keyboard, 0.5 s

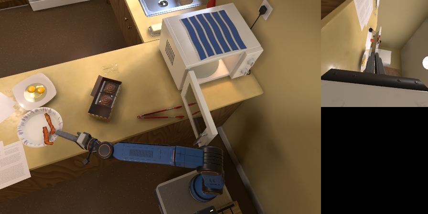R -407 1226 406, -93 14 34, -13 -99 5, 4. Camera 1367, 8 90 42, 100 -9 0

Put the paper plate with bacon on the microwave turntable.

> d69 r79 w16 q10 x4
